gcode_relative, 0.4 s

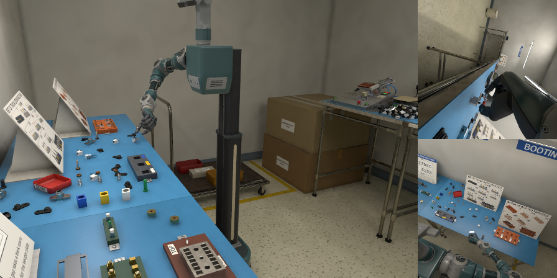R 354 -93 945, 75 44 -49, -51 86 -1, 16, tips 15 25 124, 15 69 125, 6 44 74, -10 41 66, -22 40 59. Base. Camera 652 1424 1389, -39 -87 -30, -91 40 1

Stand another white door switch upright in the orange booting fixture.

G91 G1 X5.0 Y3.2 Z5.2 A-5.2 B8.4 C14.0 S16.0
M100 (little) 0.2 -0.5 1.1
